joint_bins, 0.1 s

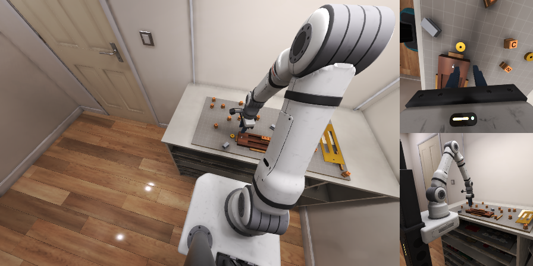R joints -6 27 125 -1 28 -101, 478 43 932, 0 0 -100, 95 31 0, 32. Torso joints 557. Base. Camera -9 168 1574, 52 14 -84, 26 -97 0

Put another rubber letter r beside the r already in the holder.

116 131 122 129 131 126 74 128 128 128 128
